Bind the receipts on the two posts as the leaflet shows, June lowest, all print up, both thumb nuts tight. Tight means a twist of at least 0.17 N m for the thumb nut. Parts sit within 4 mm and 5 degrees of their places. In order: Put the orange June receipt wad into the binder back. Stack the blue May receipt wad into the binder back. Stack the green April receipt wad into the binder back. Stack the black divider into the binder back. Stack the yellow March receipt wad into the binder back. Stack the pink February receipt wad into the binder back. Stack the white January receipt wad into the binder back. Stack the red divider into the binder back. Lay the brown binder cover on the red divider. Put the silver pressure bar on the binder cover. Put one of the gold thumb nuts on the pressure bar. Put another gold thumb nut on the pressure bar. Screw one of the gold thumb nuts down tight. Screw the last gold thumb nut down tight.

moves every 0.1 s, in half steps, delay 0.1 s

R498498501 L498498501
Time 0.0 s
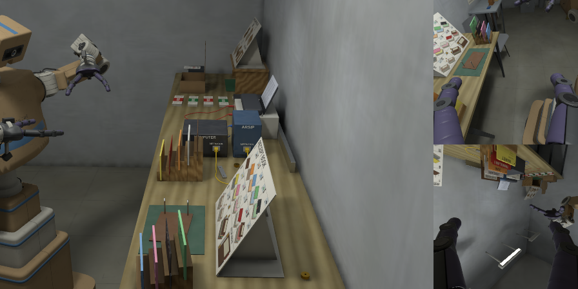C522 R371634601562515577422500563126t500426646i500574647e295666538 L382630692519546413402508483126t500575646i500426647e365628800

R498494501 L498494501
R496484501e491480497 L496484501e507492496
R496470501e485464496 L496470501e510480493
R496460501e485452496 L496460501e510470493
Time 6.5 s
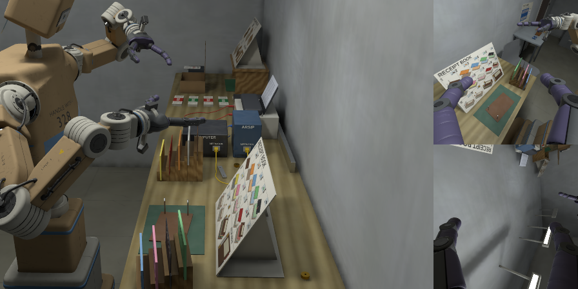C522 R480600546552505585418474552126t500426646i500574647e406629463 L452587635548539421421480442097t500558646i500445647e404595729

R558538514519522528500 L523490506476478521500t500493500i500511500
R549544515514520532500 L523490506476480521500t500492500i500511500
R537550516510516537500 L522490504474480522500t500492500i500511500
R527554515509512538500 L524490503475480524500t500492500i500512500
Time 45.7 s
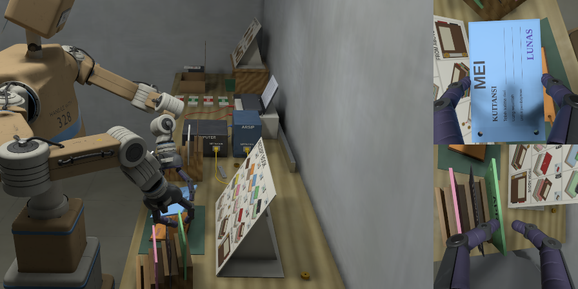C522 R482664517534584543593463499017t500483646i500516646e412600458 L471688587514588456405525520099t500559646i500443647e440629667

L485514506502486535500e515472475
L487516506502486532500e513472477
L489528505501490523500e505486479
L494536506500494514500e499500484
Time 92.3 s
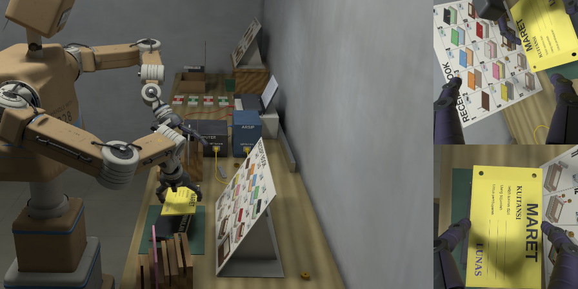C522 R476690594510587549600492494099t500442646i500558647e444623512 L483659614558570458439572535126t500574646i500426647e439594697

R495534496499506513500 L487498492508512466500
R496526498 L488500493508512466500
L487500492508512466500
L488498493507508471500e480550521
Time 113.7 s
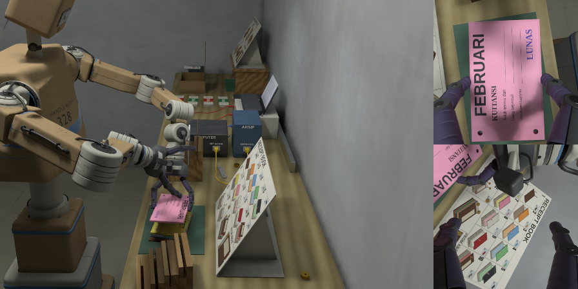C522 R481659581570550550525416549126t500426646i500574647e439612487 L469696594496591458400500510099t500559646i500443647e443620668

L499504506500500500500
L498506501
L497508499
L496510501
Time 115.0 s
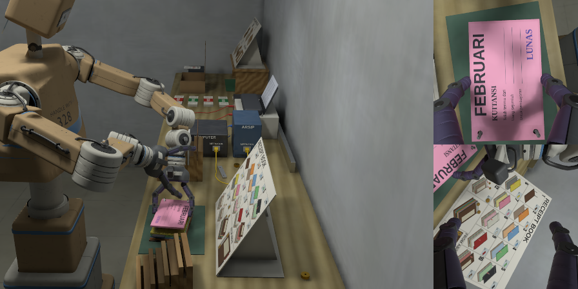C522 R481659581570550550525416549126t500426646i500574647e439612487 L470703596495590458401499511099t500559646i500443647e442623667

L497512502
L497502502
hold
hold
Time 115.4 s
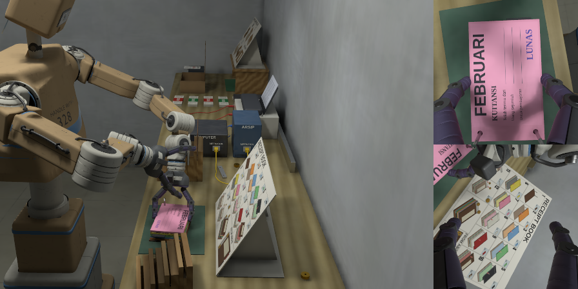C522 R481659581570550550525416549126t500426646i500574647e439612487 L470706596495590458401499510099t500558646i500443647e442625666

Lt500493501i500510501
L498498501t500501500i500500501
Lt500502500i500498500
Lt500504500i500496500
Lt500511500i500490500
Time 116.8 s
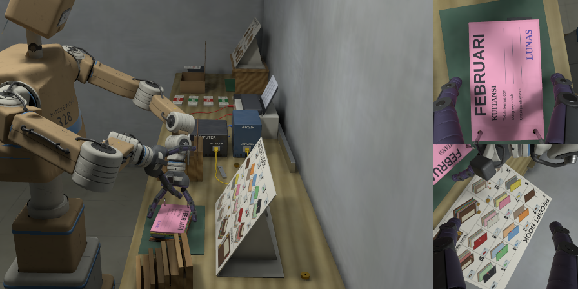C522 R481659581570550550525416549126t500426646i500574647e439612487 L470706596495590458401499510126t500575646i500426646e442625666

L498456511
L498442518
L496442522
L496454522
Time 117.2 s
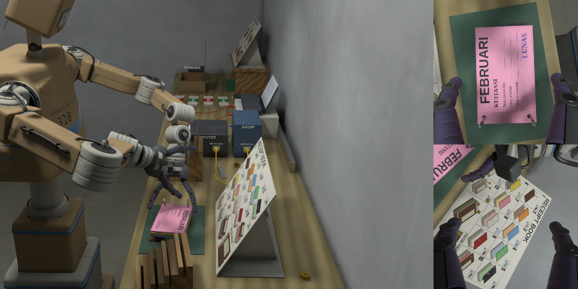C522 R481659581570550551525416549126t500426646i500574647e439612487 L470697598496590458401500510126t500575646i500426647e442622670

L497472517
L497486507
hold
hold
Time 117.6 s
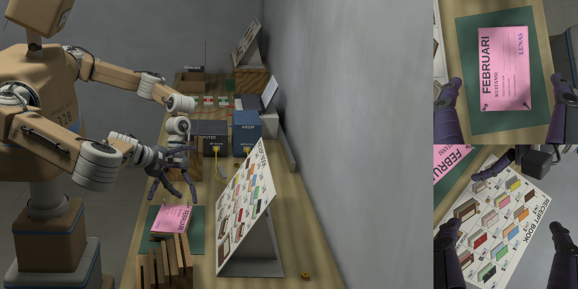C522 R481659581570550550525416549126t500426646i500574647e439612487 L469693601495590457401500510126t500575646i500426647e443619674

hold
L497482521499500498500t500488500i500512500
L498466543498498497500e495480547
L498448569497496495500t500489500i500511500
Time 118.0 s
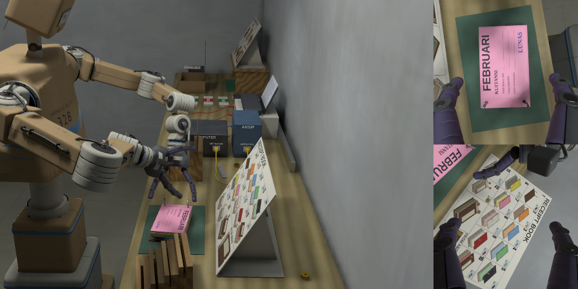C522 R481659581570550551525416549126t500426646i500574647e439612487 L470690605497590457400501510114t500566647i500435647e442617679

L497436584496496493500t500493499i500510499
L498430590496498493500t500494500i500511500
L498430593496498493500t500494500i500511500
L499432595496496493500t500494500i500512500
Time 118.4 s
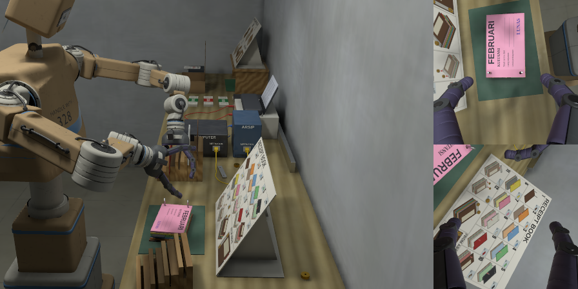C522 R481659581570550551525416549126t500426646i500574647e439612487 L470676623503589454400507507094t500557646i500447647e436611698

L498436598500494493500t500493500i500512500e455446579
L498442598503494491500t500493500i500512500
L501448601509492489500t500492500i500512500
L500458604513490487500t500492500i500512500e449456554
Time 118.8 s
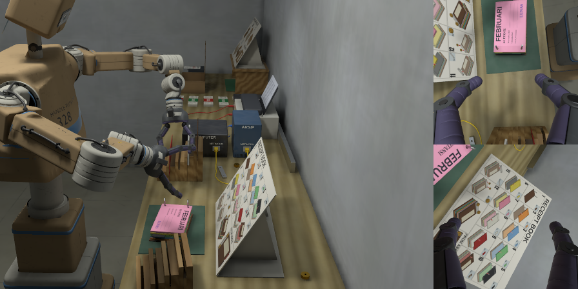C522 R481659581570550551525416549126t500426646i500574647e439613487 L471665641511589455401513503075t500550646i500459647e429603710

L501466608519488485500t500492500i500512500e447460546
L501476608520486484500t500492500i500512500e448474540
L502486610522486485500t500492500i500512500e450478536
L504494609518488488500t500489500i500512500e449482532
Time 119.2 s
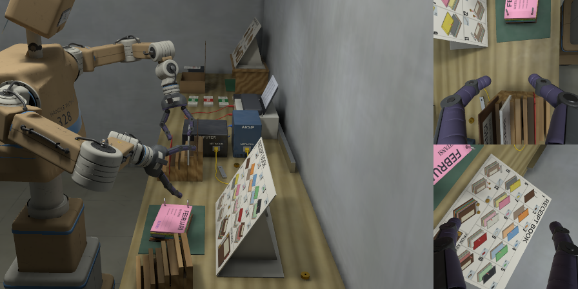C522 R481659581570550550525416549126t500426646i500574647e439612487 L472660664525592468403525496052t500541646i500472647e417596721

L505500610515490487500t500488500i500505500e445490530
L505506608514492488500t500487500i500506500e450502526
L505510610512494489500t500487500
L505514610513494491500t500497499i500506499
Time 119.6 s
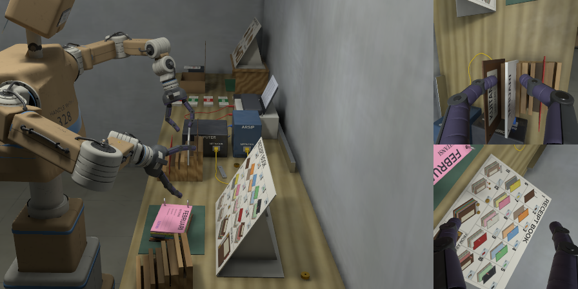C522 R481659581570550550525416549126t500426646i500574647e439612487 L474661688534592479406534493029t500526647i500481647e405594728

L503516604512494492500t500487495i500521492
L504512584509494492500t500495498i500506498
L500506558507496493500t500484495i500517492
L500500529t500501503i500489504
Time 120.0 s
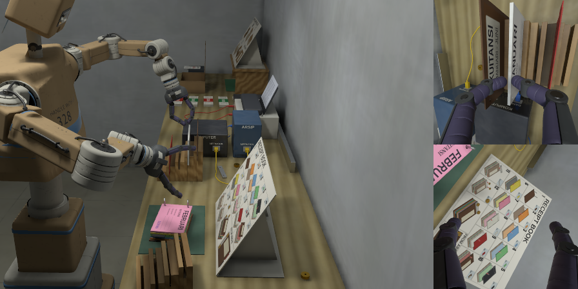C522 R481659582570550550525416549126t500426646i500574647e439613487 L475664709540591487408539491005t500516644i500494643e396596731

L498498508
Lt500506503
Li500494502
hold
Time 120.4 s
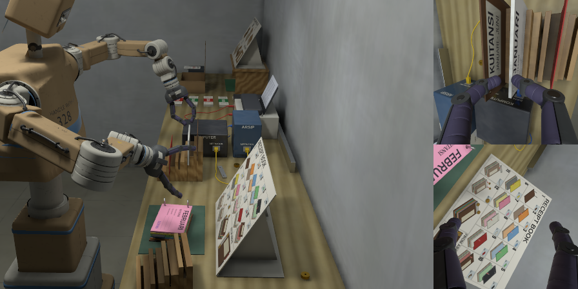C522 R481659581570550550525416549126t500426646i500574647e439612486 L475664712541590488409540492015t500517646i500485646e394596732

hold
L498496497
L498496494
hold
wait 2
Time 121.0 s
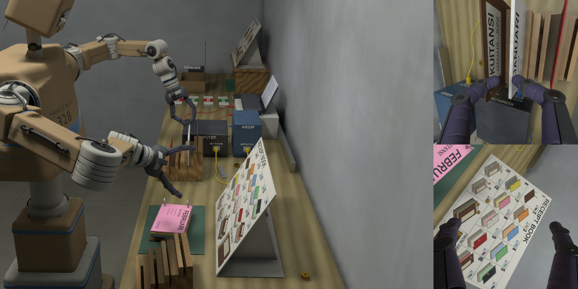C522 R481659581570550550525416549126t500426646i500574647e439612487 L475664711541590488409540492016t500517646i500484647e394596732

L499516498
L499536498
L499546498
L499540498
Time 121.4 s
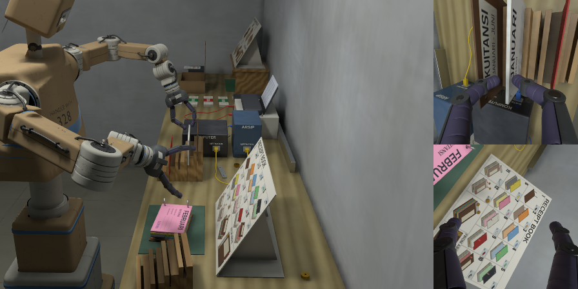C522 R481659581570550550525416549126t500426646i500574647e439612487 L476670711541590488409540492016t500517646i500484647e395597732

L496524498
hold
hold
hold
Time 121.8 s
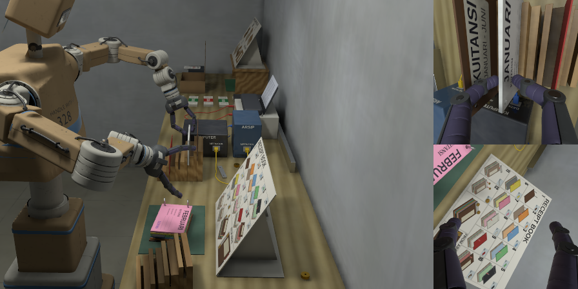C522 R481659581570550550525416549126t500426646i500574647e439612487 L475675711541590488409540492017t500517646i500484647e395599732

R498506518t500505500i500495500 L499496498t500495500i500505500
R498514543e520512544
R495522568t500505500e525522570 Li500505500
R495528578t500502501i500497501e523528581 Lt500495500i500505500
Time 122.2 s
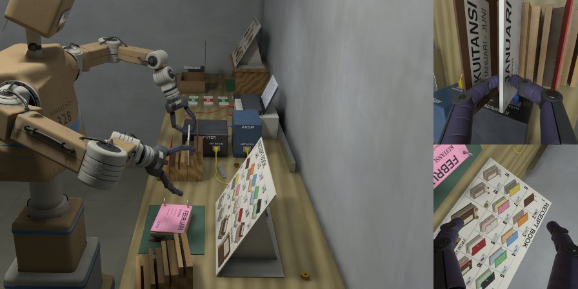C522 R481661588570550550525416549123t500430646i500569647e441614491 L476674711541590488409540492009t500513646i500487647e395599732

R494524569t500514503i500479504e515526572 Lt500495500i500505500
R495516549t500504501i500492502 L498494497501500502500i500505500
R495508525t500515503i500476503 L499490496501500509500t500490495i500517491
Rt500493498i500511497 L501486497501502516500t500479487i500533478
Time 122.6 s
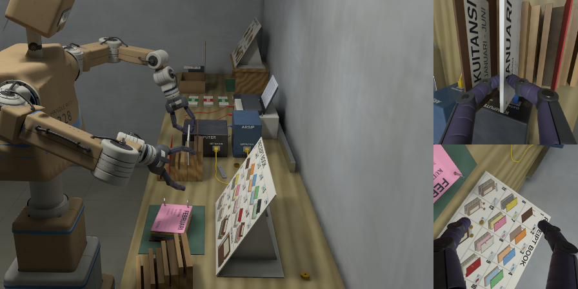C522 R481667601570551550525416549102t500439648i500557650e444619505 L475674711540591488408539492004t500510647i500490648e395599732

R499498498 L503482498500504524500t500470479i500543466
Rt500490497 L503478498498506533500t500471481i500540469
L503476498499504537500i500541469e596468452
Re501498502 L502470496500504539500e600458437
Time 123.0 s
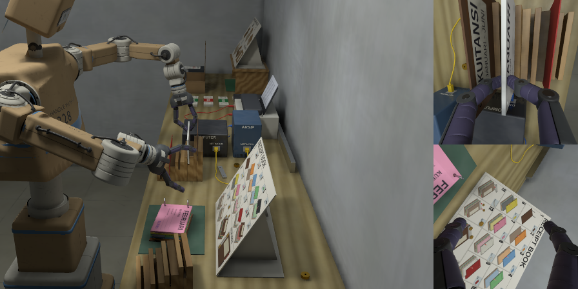C522 R481667602570550550525416549117t500433647i500566648e444619507 L476672711521597486402521495000t500508645i500492645e406597727

L503454493500504532500i500540470e588442433
L500440486500504524500e567440438
L500446454497502517500e551444444
R496496498 L501472415494500516500e545458445
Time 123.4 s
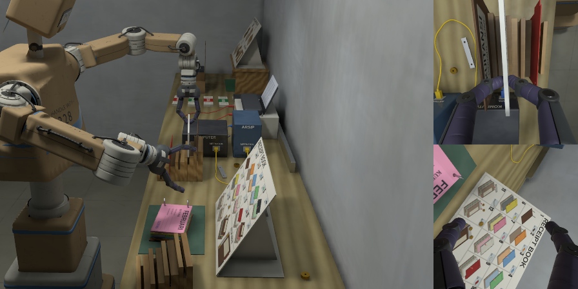C522 R481667602570550550525416549119t500432646i500568647e444619507 L476662709501599485400500497000t500509645i500493645e422586716

L500494393490502517500e543476446
L503502390488502515500e540484449
L505508393486498512500e538496450
L506512392483496511500e538512453
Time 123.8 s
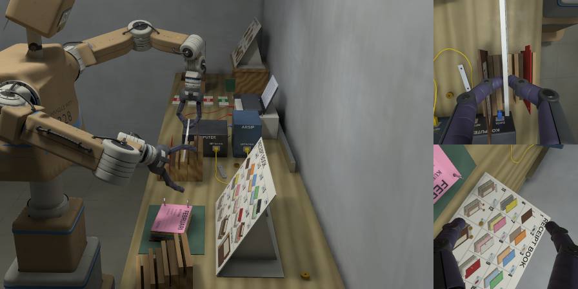C522 R481667601570550550525416549119t500432646i500568647e444619507 L477662685489597477401488498000t500509645i500493645e432579704

L514518392481492511500e540528451
L520522397478488507500
L524528399479486505500
L526528400478484503500t500471481i500539472
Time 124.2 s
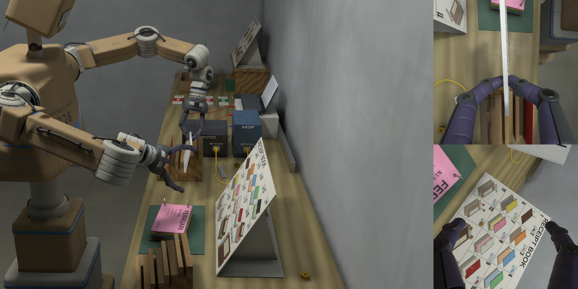C522 R481667601570550550525416549119t500432646i500568647e444619507 L482667663485592463402481493000t500509645i500493645e439586695

L525520398478484503500
L523510395477486506500
L519498393480490506500
L515488393483494507500
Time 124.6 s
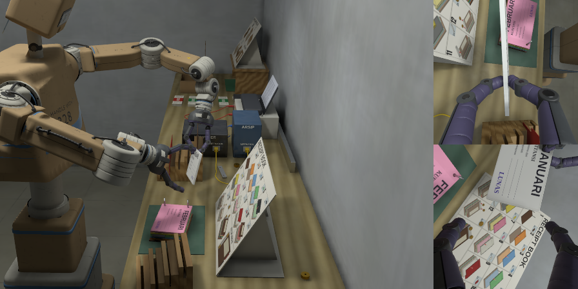C522 R481667602570550550525416549119t500432646i500568647e444619507 L486670644484586451404475487000t500508645i500493645e442592688

L509480392484496508500
L504476398487498509500
L502478417488498508500
L500482442492500506500
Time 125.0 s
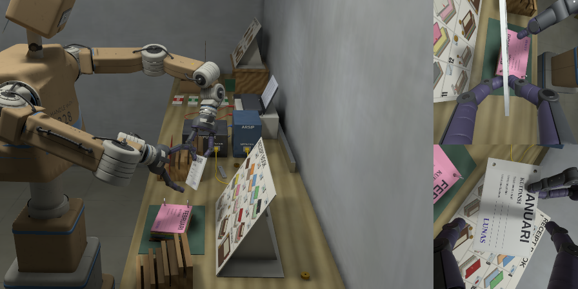C522 R481667601570550550525416549119t500432646i500568647e444619507 L489666622480579442406468488000t500508645i500493645e447595673

L497488471
hold
hold
hold
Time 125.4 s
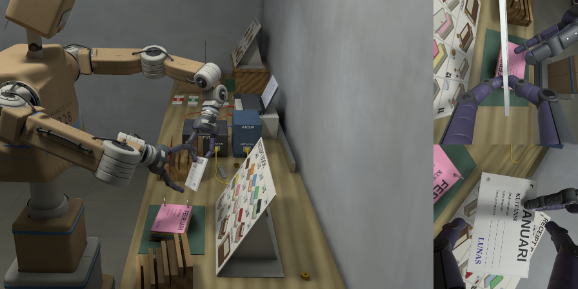C522 R481667601570550550525416549119t500432646i500568647e444619507 L489665616478577440407465489000t500508645i500493645e447595666

hold
hold
L493498500
R498498497 L491498501
hold
